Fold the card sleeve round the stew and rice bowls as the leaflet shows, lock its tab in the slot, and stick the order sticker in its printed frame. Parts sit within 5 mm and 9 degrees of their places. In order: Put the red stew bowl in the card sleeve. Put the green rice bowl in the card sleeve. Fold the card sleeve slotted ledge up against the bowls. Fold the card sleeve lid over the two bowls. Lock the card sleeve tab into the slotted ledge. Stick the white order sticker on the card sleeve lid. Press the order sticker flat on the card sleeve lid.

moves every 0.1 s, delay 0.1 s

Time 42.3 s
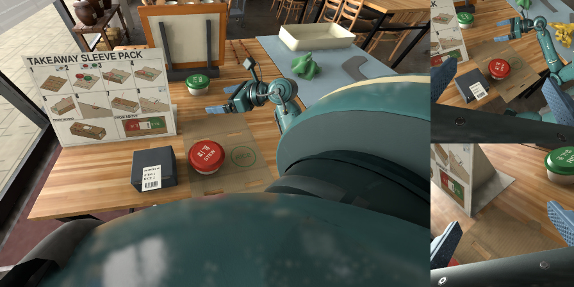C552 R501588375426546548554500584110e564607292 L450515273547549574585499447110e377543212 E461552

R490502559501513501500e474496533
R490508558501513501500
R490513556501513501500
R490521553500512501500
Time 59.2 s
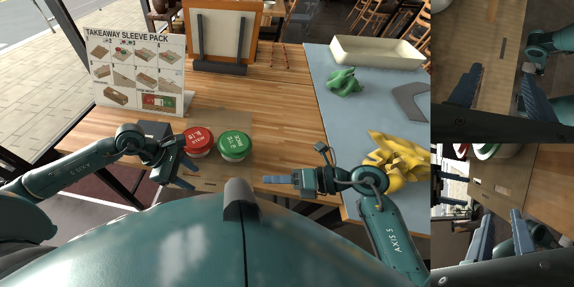C552 R537611306419553526559574533022e592604221 L487617310561579493489500401052e390582273 E507552

L506514500500499499500
L506515499
L503513499
L501510500
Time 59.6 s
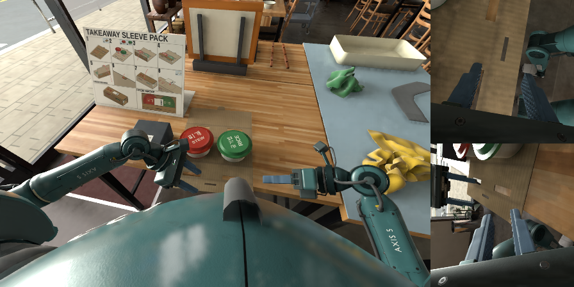C552 R537611306419553526559574533022e592604221 L489622309562578493489500401052e392585272 E507552

L500508500
L500505500
hold
hold
R499502499495504503500 L500503500
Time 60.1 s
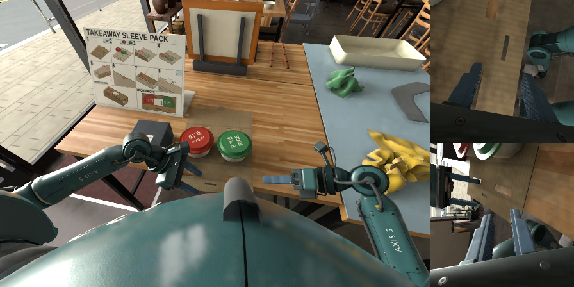C552 R537611306419553526559573533022e592604221 L489623310562578494489501401052e391585271 E507552

R497503497489508506500 L500501500
R497504497486511507500
R497504497486511507500 L500501500500500501491
R497505497487510508500
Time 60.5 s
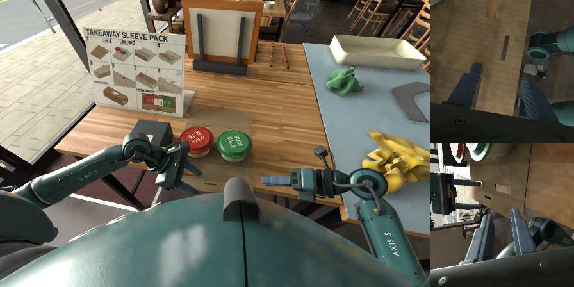C552 R536612305419551528556582515022e589605217 L489623309562578494490500401050e392585271 E507552

R497505497487510508500 L500500500498500500500
R497504497486510507500 L500496500492500501500
R497504497486510507500e487503491 L500492501487500501496
R497504497487510507500 L500489503484499502500
